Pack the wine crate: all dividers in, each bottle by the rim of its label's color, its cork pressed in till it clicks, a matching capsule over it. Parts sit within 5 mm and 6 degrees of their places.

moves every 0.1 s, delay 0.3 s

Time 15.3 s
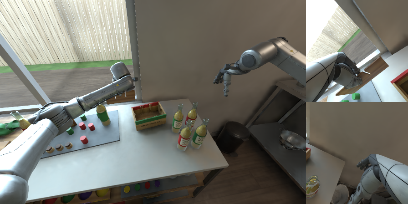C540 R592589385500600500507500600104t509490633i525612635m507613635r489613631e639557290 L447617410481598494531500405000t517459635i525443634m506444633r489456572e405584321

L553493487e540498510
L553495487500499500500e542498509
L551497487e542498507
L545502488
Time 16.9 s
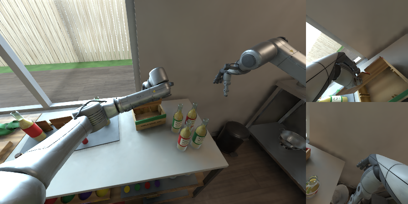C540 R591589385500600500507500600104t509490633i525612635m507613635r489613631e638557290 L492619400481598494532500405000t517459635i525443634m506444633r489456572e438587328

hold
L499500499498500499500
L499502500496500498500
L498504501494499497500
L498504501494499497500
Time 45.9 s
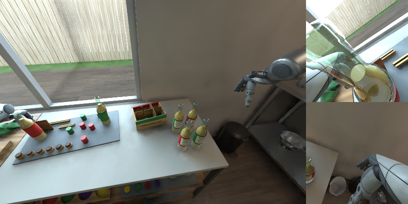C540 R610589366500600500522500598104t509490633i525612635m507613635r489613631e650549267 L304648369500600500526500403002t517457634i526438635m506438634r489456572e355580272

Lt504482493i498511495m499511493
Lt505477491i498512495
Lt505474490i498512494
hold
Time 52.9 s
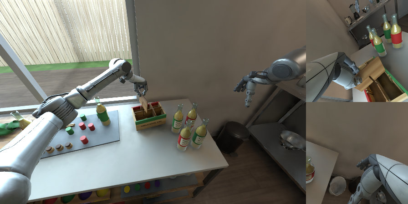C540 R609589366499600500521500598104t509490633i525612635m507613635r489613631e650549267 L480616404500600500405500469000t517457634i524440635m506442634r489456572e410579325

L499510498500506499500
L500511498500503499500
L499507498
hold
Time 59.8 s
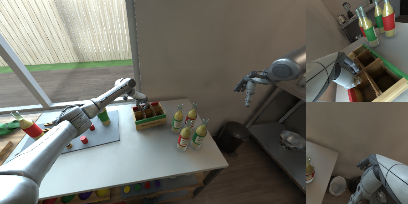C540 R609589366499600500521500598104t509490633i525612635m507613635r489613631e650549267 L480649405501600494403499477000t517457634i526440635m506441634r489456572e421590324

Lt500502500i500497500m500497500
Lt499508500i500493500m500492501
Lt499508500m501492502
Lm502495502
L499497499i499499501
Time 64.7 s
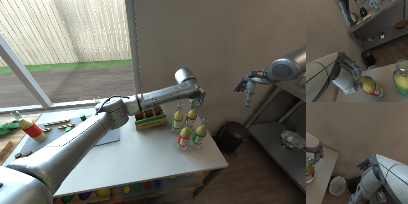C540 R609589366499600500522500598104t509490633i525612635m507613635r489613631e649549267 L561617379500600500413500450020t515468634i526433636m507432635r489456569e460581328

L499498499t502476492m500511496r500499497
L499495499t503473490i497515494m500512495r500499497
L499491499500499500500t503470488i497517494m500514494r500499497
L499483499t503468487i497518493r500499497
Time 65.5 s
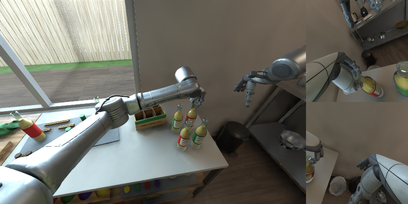C540 R609589366499600500522501598104t509490633i525612635m507613635r489613631e649549267 L561614378500600500414500449019t516468634i526433636m507432635r489455562e460579328

L485463522500493500500t503467487e502471506
L479467529500493500500t503467487
L473473533500493500500t503467487
L467479534501493500500t503467487
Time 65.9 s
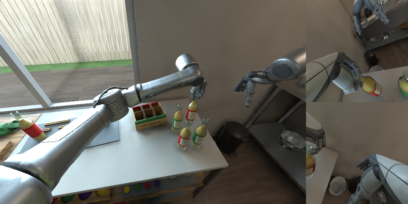C540 R609589366499600500522500598104t509490633i525612635m507613635r489613631e649549267 L559600382500600500417500444019t516468634i525433636m507433635r489454560e461571330

L462482533501493500500t503467487
L457484527501492500500t503467487
L453484520500492500500t503467487
L450484512500493500500t503467487
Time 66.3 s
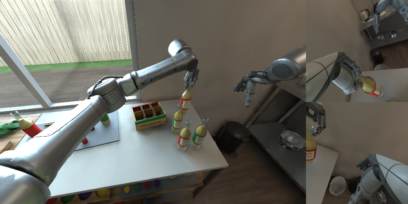C540 R609589366499600500521501598104t509490633i525612635m507613635r489613631e649549267 L551591394500600499422500438019t516468634i525433636m507433635r489454560e458563332

L448484507500494501500t503467487
L446484502500494501500t503467487
L445484498500493500500t503467487e460500499
L446484495500493500500t503467487e458500496
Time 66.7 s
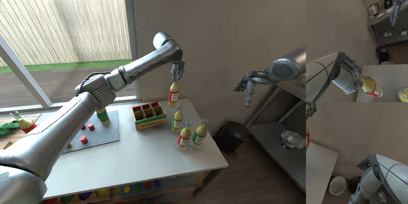C540 R609589365499600500521501598104t509490633i525612635m507613635r489613631e649549266 L534586405500600500429500429019t516468634i525433636m507433635r489454560e447561334

L445484494500494500500t503467487e459498495
L446485493499494501500t503467487e462497493
L446486494499494501500t503467487e463498491
L448491494499494500500t503467487e466500491
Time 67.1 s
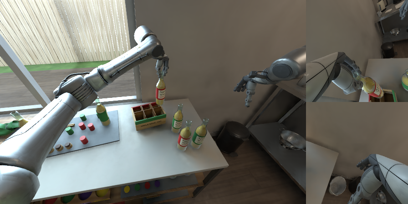C540 R609589365499600500521501598104t509490633i525612635m507613635r489613631e649549266 L510580406500600501437501422019t516468634i525433636m507433635r489454560e429562333

L451497494499494500500t503467487e468505489
L458503495499495500500t503467487e474506490
L466508496500496501500t503467487e478507490
L476511497500497501500t503467487e485508492
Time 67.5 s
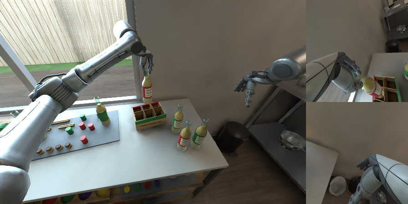C540 R609589366499600500521501598104t509490633i525612635m507613635r489613631e650549266 L488575404500600501444501417019t516468634i525433636m507433635r489454560e412562330

L485512497t503467487e491509494
L492510498t503467487e496506497
L496506498t503467487
Lt502467487
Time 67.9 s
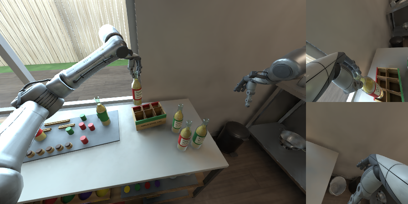C540 R610589366499600500521501598104t509490633i525612635m507613635r489613631e650549266 L474579403500600501449501414019t516468634i525433636m507433635r489454560e402566325

Lt502467487
Lt502467487
L499497498t502467487
L499497498t502467487
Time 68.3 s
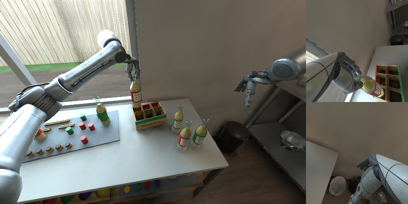C540 R610589366499600500522501598104t509490633i525612635m507613635r489613631e650549266 L472583403499600500450500414019t516468634i525433636m507433635r489454560e400568324

Lt502467487
Lt502467487
L500497497t502467487
Lt502467487
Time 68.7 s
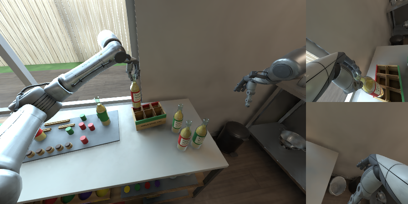C540 R610589366499600500522500598104t509490633i525612635m507613635r489613631e650549266 L472583403499600500450500414019t516468634i525433636m507433635r489454560e400568324

L499497498t502467487
Lt502467487
Lt502468487
L499498498t502468487
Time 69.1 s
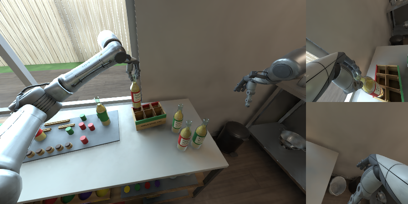C540 R609589366499600500522500598104t509490633i525612635m507613635r489613631e650549266 L472584402499600500450500414019t516468634i525433636m507433635r489454560e400568324

L499500499t502467487
L500504499t502467487
L500507500t502467487
L500512500t502467487
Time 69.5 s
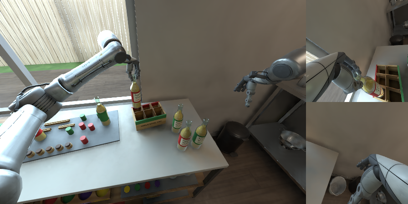C540 R609589366499600500522501598104t509490633i525612635m507613635r489613631e650549266 L472584402499600500450500414019t516468634i525433636m507433635r489454560e400568324

L499517500t502467487
L499523499t502468487
L499527498500500499500t502468487
L499529498t502468487
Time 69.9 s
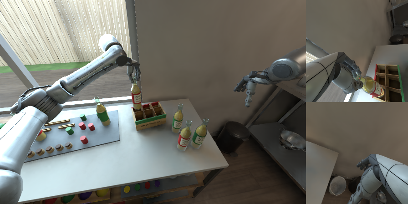C540 R609589366499600500522500598104t509490633i525612635m507613635r489613631e650549266 L473588403499600500450500414019t516468634i525433636m507433635r489454560e400570324

L499530498t502467487
L499527498t501467487
L499525498t501468487
L499519498t501468487
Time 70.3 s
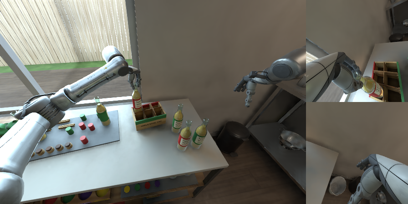C540 R609589366499600500521500598104t509490633i525612635m507613635r489613631e650549266 L473600403500600500449500414019t515468634i525433636m507433635r489454560e400577322

L499514498t501467487
L499507499t501467487
L499503499t501468487
L499500499t501468487
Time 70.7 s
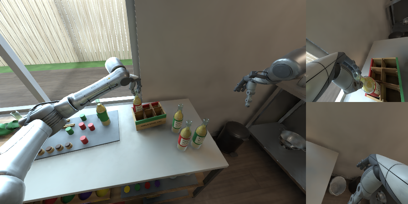C540 R609589366499600500521501598104t509490633i525612635m507613635r489613631e650549266 L473611403500600500449500414019t515468634i525433636m507433635r489454560e400584319

Lt501467487
Lt501467487
Lt501467487
Lt501467487
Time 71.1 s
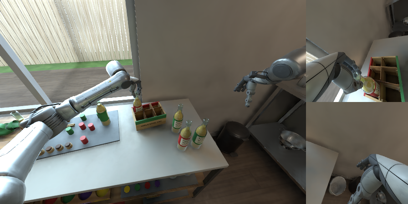C540 R610589366499600500522500598104t509490633i525612635m507613635r489613631e650549266 L473614403500600500450500414019t515468634i525433636m507433635r489454560e400585319

L499500498t500483495i499509497m500508497
Lt500499500i500501500m500501500
L499499498t500501500i500499500m500499500
hold
Lt500500499i499499500m500499500
Li500499500m500499500
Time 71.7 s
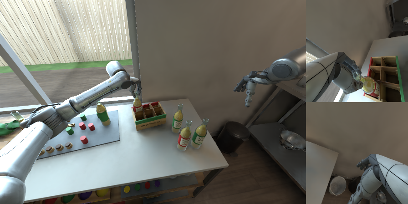C540 R609589366499600500522500598104t509490633i525612635m507613635r489613631e650549267 L473614403500600500450500414020t515469634i526433636m507433635r489454560e400586319

Lt499503500i500495500m500495500r500500501
Lt499506500i500491499m500491499r500502505
Li500493499m500493499r500501506
Lt500502500m500497500r500501506
L498494499r500501506
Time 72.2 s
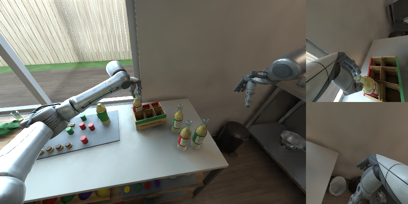C540 R609589366499600500522500598104t509490633i525612635m507613635r489613631e650549267 L473614403500600500449500414028t515473634i525429636m507428636r489454561e400586319

L498485499t500502500i500496500m500497500r500501505
L499474499m500497500
L501467498500501500500
L509468491500503500500
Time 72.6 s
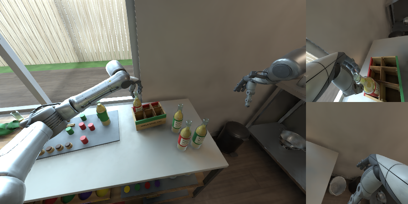C540 R609589366499600500522500598104t509490633i525612635m507613635r489613631e650549267 L472613403500600500450500414037t514476634i525423635m507423635r489456569e400585319

L523476479500505500500
L535485469500506500500
L541493464500507500500e513500506
L543497463500507500500
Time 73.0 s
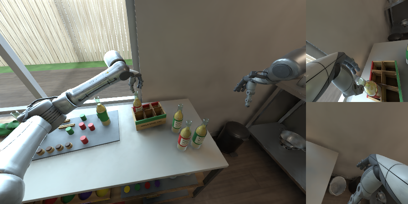C540 R609589366499600500521500598104t509490633i525612635m507613635r489613631e650549267 L475601401500600500447500415042t514478634i525420635m507420635r489456571e400580321

L543499462499506500500
L543499462499506500500
L543499463499506500500
L543499463500506499500
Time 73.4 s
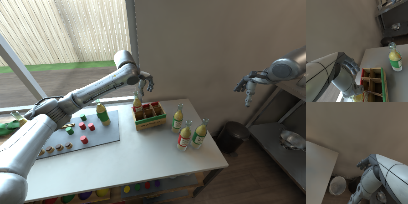C540 R609589366499600500522500598104t509490633i525612635m507613635r489613631e650549267 L492599387500600501440501420043t514478634i525420635m507420635r489456571e405579323

L543499462500506499500
L543498462500507500500
L543499462499507500500
L543499462499506500500
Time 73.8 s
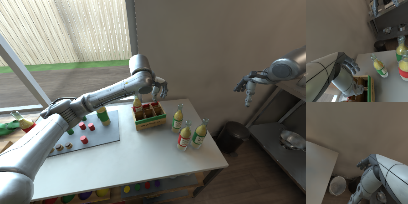C540 R609589366499600500522500598104t509490633i525612635m507613635r489613631e650549267 L508599374500600500434500425043t514478634i525420635m507420635r489456571e414582326

L542499463500506500500
L541500464500506499500
L539504465500506499500
L530509473500505500500
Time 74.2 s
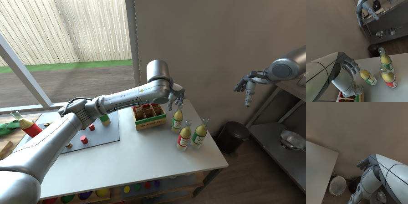C540 R609589366499600500522500598104t509490633i525612635m507613635r489613631e649549267 L529598357499600500427500432043t514478634i525420635m507420635r489456571e427583329

L517515484
L506515493
hold
hold
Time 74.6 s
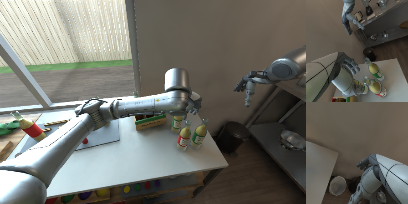C540 R609589366499600500522500598104t509490633i525612635m507613635r489613631e649549267 L542600346500600500422500437043t514478634i525420635m507420635r489456571e440584329

hold
hold
L499507499t501496500i500503500m500503500
L499515499t501495500i500504500m500505500
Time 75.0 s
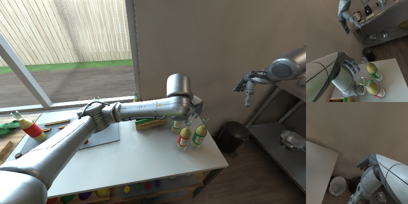C540 R609589366499600500521500598104t509490633i525612635m507613635r489613631e649549267 L544604344500600500422500438043t514478634i525420635m507420635r489456571e441587328

L498520499t501495500i500504500
L498520499t501496500i500504500m500505500
L499519499t501497500i500504500m500505500
L499516499t500497500i500504500m500505500
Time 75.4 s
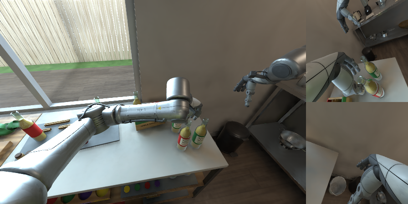C540 R609589366499600500522500598104t509490633i525612635m507613635r489613631e649549267 L544609344500600500422500438035t514475634i525423635m507424635r489456571e441589328

L499509499t501497500i500504500m500505500
Lt500501500i500504500m500505500
Li500504500m500502500
Li500504500m500499500
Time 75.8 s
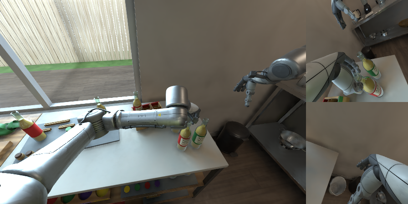C540 R609589366499600500521500598104t509490633i525612635m507613635r489613631e649549267 L544616344500600500422500438027t515471634i525427635m507430635r489456571e440593325

Li500504500
Li501500500m500501500
Lt501488497i499505498m500507497r500500499
Lt502480495i498509497m500511496r500500497
Lt501485496i499507498m500508497
Lt501483496i499508498m499509497r500500497
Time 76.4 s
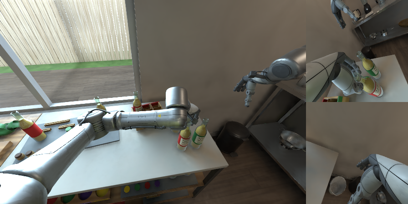C540 R609589366499600500522500598104t509490633i525612635m507613635r489613631e649549267 L544617344500600500422500438025t515473634i526432636m507431636r489456571e440594325

L499499498t501480494i498510497m499510496r500500497
Lt502478493i498511496m499511495r500500497
Lt502476492i498513496m500513495r500499497
Lt502475492r500499497
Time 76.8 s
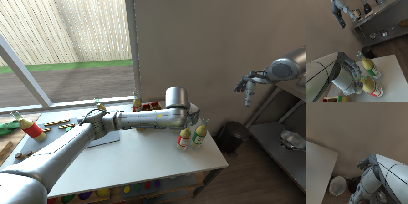C540 R609589366499600500521500598104t509490633i525612635m507613635r489613631e649549267 L544617344500600500422500438021t515470634i526433635m507432635r489456568e440594325

Lt502475492m500514495r500499497
Lt502474491m499514494r500499497
Lt502473491
Lt502472490i497513495r500499498
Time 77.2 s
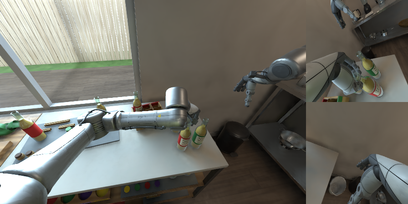C540 R609589366499600500522500598104t509490633i525612635m507613635r489613631e649549267 L544617344500600500422500438020t515470634i526434635m507433635r489455563e440594325

Lt502472490
L499497499t502471489i497514495m499515493
L499494499500499499500t502470489
L496488501t502470489
